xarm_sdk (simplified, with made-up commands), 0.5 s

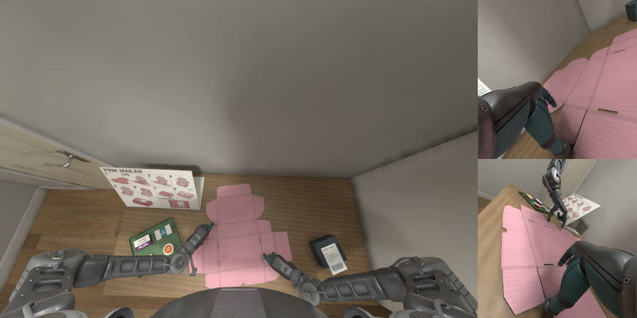R 30 -165 23, 11 16 -98, 56 80 20, 52, tips 15 1 124, 15 91 125, 6 43 74, -10 40 66. L 163 166 24, 17 -12 -98, -81 55 -21, 50, tips 11 -2 124, 15 -91 125, 6 -43 74, -10 -40 66. Base. Head 0 69. Camera 216 0 951, 36 0 -93, 0 -100 0
right.set_servo_cartesian([30.4, -164.9, 23.2, 168.7, -0.2, 144.9])
right.set_gripper_position(457)
right.move_thumb(15.3, 0.6, 124.1)
right.move_index(14.8, 91.0, 125.3)
right.move_middle(6.2, 43.4, 74.5)
right.move_ring(-10.0, 40.2, 66.3)
left.set_servo_cartesian([162.7, 166.2, 23.7, -167.9, -0.2, -124.4])
left.set_gripper_position(444)
left.move_thumb(10.9, -1.8, 124.0)
left.move_index(14.7, -90.6, 125.1)
left.move_middle(6.3, -43.3, 74.5)
left.move_ring(-10.0, -40.1, 66.0)
base.move(0.0, 0.0, 0.0)
head.move(-0.1, 68.7)

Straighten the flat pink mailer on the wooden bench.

right.set_servo_cartesian([55.0, -160.4, 24.6, 168.1, -0.1, 144.9])
right.set_gripper_position(424)
right.move_thumb(14.6, 3.9, 124.9)
right.move_middle(6.3, 43.5, 74.6)
right.move_ring(-10.0, 40.2, 66.4)
left.set_servo_cartesian([217.8, 157.0, 27.1, -167.2, -0.4, -124.2])
left.set_gripper_position(431)
left.move_thumb(18.1, -3.3, 124.0)
left.move_index(15.1, -90.9, 125.8)
left.move_middle(6.3, -43.4, 74.6)
left.move_ring(-10.0, -40.3, 66.6)
base.move(0.1, -0.1, 0.0)
head.move(0.0, 68.7)
